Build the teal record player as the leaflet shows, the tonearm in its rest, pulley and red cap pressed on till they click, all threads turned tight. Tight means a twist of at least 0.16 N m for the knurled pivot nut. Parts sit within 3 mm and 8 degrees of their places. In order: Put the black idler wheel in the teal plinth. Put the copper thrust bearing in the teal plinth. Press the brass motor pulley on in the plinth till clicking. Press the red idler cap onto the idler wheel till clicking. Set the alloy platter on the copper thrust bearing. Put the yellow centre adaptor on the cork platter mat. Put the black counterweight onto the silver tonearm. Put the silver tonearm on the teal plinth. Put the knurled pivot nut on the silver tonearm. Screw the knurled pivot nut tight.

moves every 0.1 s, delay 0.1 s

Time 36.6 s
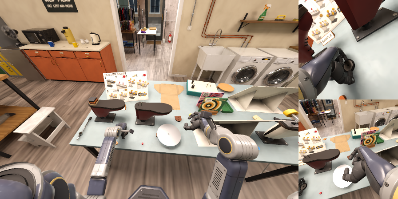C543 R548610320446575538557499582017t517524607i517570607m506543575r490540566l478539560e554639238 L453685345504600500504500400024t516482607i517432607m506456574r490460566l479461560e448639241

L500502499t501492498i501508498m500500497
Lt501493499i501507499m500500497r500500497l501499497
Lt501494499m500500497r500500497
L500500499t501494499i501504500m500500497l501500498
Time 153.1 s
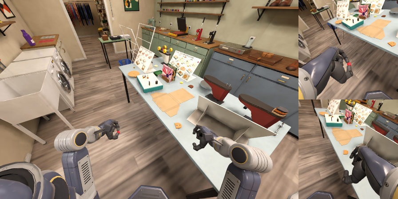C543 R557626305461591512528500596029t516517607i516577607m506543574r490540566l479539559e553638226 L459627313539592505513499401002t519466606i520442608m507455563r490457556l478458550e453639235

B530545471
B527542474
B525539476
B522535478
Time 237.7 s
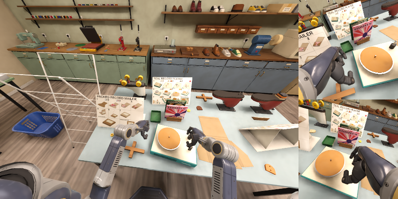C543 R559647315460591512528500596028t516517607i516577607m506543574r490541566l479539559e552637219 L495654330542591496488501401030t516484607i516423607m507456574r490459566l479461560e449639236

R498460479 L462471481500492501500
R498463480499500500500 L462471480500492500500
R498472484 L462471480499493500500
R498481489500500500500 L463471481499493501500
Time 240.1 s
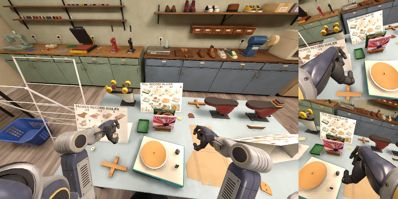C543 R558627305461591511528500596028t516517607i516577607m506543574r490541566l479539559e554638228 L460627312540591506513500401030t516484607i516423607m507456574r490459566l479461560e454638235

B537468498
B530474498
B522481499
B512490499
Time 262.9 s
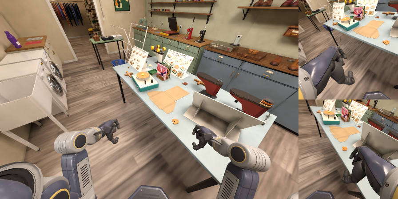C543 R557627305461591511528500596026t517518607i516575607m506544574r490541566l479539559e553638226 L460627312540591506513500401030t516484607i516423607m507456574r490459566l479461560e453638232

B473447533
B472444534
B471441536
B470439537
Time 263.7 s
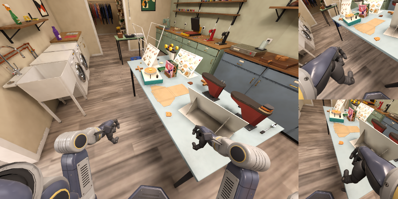C543 R557627305461591511528500596026t517518607i516575607m506544574r490541566l479539559e553639226 L460627312540591506513500401030t516484607i516423607m507456574r490459566l479461560e452638233

B468434540
B468435540
B468436540
B468437539
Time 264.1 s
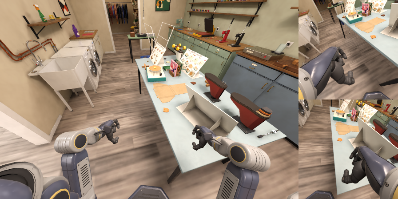C543 R557627305461591511528500596026t517518607i516575607m506544574r490541566l479539559e552639226 L460627312540591506513501401030t516484607i516423607m507456574r490459566l479461560e452638233

B469438538
B470440537
B471443535
B473446534
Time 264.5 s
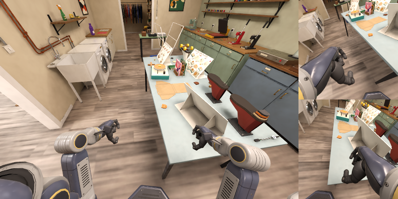C543 R557627305461591511528500596026t517518607i516575607m506544574r490541566l479539559e552639227 L460627312540591506513501401030t516484607i516423607m507456574r490459566l479461560e452638233

B474449532
B476452530
B477456527
B479460525
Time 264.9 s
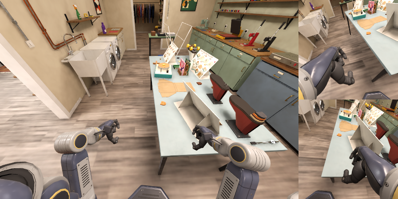C543 R556627305461591511528500596026t517518607i516575607m506544574r490541566l479539559e552639227 L460627312540591506513501401030t516484607i516423607m507456574r490459566l479461560e452638233

B481464522
B484469519
B486474516
B489479513
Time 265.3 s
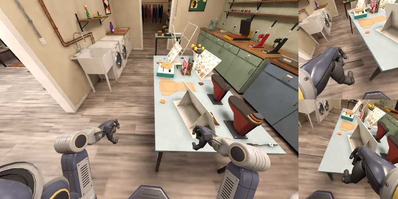C543 R556627305461591511528500596026t517518607i516575607m506544574r490541566l479539559e551639227 L460627312540591506513501401030t516484607i516423607m507456574r490459566l479461560e450638235

B492483510
B494488507
B496494504
B499498502
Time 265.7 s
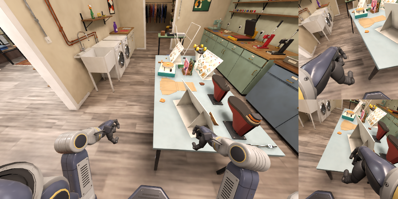C543 R556627305461591511528500596026t517518607i516575607m506544574r490541566l479539559e552639226 L460627312540591506513501401030t516484607i516423607m507456574r490459566l479461560e451638233

B500496500
B501491500
B501486500
B501481500
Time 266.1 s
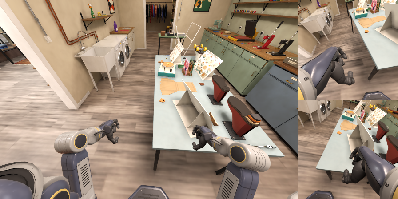C543 R557627305461591511528500596026t517518607i516575607m506544574r490541566l479539559e554639226 L461627312541591506513500401030t516484607i516423607m507456574r490459566l479461560e453638233

B501476500
B501471500
B501466500
B502462500
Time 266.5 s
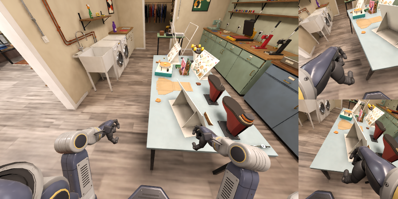C543 R557627305461591511528500596026t517518607i516575607m506544574r490541566l479539559e551639226 L460627312540591506513500401030t516484607i516423607m507456574r490459566l479461560e451638233

B502458500
B502455500
B502451500
B502447500
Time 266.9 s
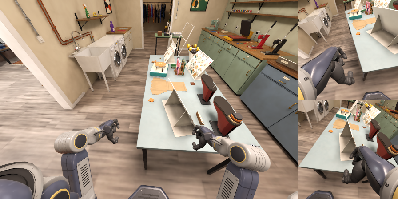C543 R557627305461591511528500596026t517518607i516575607m506544574r490541566l479539559e553639226 L460627312540591506513500401030t516484607i516423607m507456574r490459566l479461560e452638233

B502443500
B503440500
B503438500
B503436499
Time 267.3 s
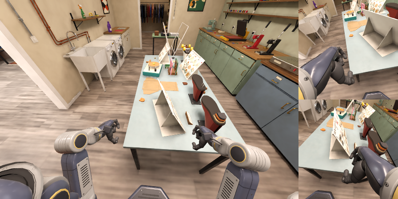C543 R557627305461591511528500596026t517518607i516575607m506544574r490541566l479539559e549639226 L460627312540591506513500401030t516484607i516423607m507456574r490459566l479461560e449638233

B503433499
B503431500
B503430500
B503430500
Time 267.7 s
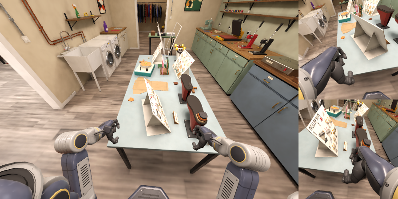C543 R557627305461591511528500596026t517518607i516575607m506544574r490541566l479539559e549639226 L460627312540591506513500401030t516484607i516423607m507456574r490459566l479461560e448638233

B503429500
B503428500
B503428500
B503429500
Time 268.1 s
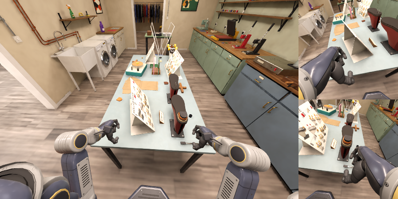C543 R557627305461591511528500596026t517518607i516575607m506544574r490541566l479539559e549639226 L460627312540591506513500401030t516484607i516423607m507456574r490459566l479461560e448638233

B503429500
B503430500
B503432500
B503434500
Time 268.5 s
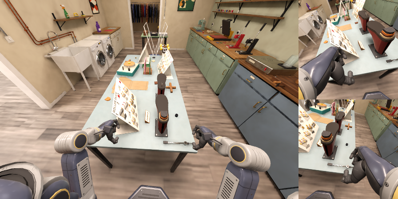C543 R556627305461591511528500596026t517518607i516575607m506544574r490541566l479539559e552639226 L460627312540591506513500401030t516484607i516423607m507456574r490459566l479461560e452638233

R499499499 B503435500
B503437500
B503441500
B502444499
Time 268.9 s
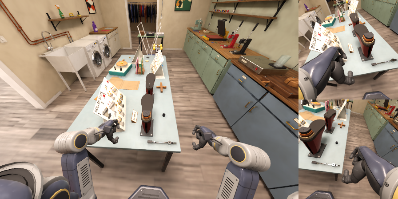C543 R556627305461591511528500596026t517518607i516575607m506544574r490541566l479539559e552639226 L460627312540591506513500401030t516484607i516423607m507456574r490459566l479461560e451638233

B502447499
B502450500
B502454500
B502458500
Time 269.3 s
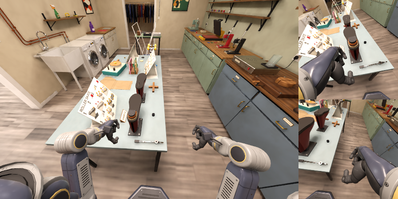C543 R556627305461591511528500596026t517518607i516575607m506544574r490541566l479539559e552639226 L460627312540591506513500401030t516484607i516423607m507456574r490459566l479461560e451638233

B502463500
B502467500
B501472500
B501476500
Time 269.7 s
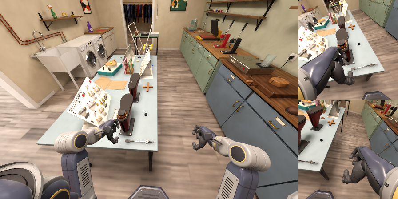C543 R556627305461591511528500596026t517518607i516575607m506544574r490541566l479539559e552639226 L460627312540591506513500401030t516484607i516423607m507456574r490459566l479461560e451638233

B501481500
B500486500
B500491500
hold
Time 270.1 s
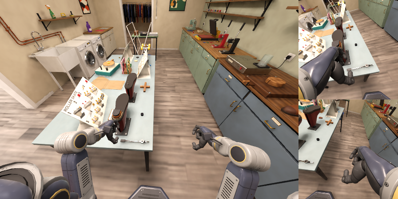C543 R556627305461591511528500596026t517518607i516575607m506544574r490541566l479539559e552639226 L460627312540591506513500401030t516484607i516423607m507456574r490459566l479461560e451638233

hold
hold
hold
hold
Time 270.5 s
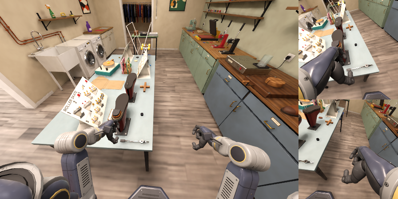C543 R557627305461591511528500596026t517518607i516575607m506544574r490541566l479539559e553639226 L460627312540591506513500401030t516484607i516423607m507456574r490459566l479461560e452638233

hold
Li499499502
Lt501503506i498495509
Lt502511514i498485516
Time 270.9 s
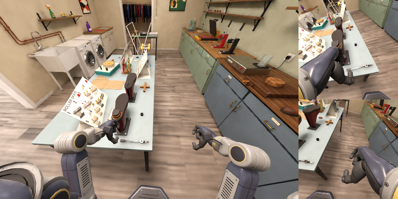C543 R557627305461591511528500596026t517518607i516575607m506544574r490541566l479539559e552639226 L460627312540591506513500401031t516485608i515421610m507456574r490459566l479461560e452638233

Lt500521516i500474513
Lt498523510i501481507
Lt499517503i502492502
Lt500507500i500500501
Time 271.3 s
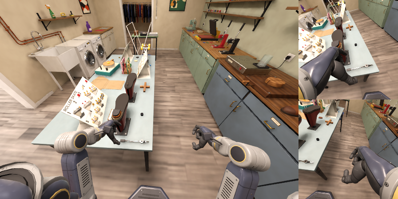C543 R557627305461591511528500596026t517518607i516575607m506544574r490541566l479539559e552639226 L460627312540591506513500401068t515509624i515396624m507456574r490459566l479461560e452638233

Lt500503500i500498500
hold
hold
Lt499501500
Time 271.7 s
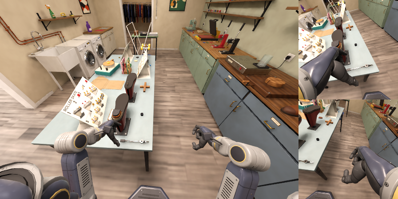C543 R557627305461591511528500596026t517518607i516575607m506544574r490541566l479539559e553639226 L460627312540591506513500401071t516512623i515396624m507456574r490459566l479461560e452638233

hold
hold
hold
hold
L504500505501502503500t500494501i500507501
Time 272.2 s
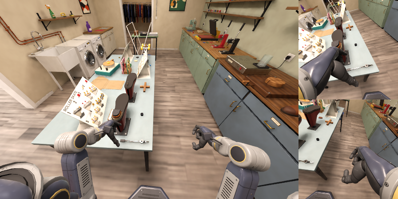C543 R557627305461591511528500596026t517518607i516575607m506544574r490541566l479539559e552639226 L460627312540591506513500401071t515512623i515396624m507456574r490459566l479461560e452638233

L509501513503504507500t500489501i500512501
L515502520504506511500t500486501i500512501
L518503524505508514500t500487500i500507499
L519503526505508515500t500488500i500508499
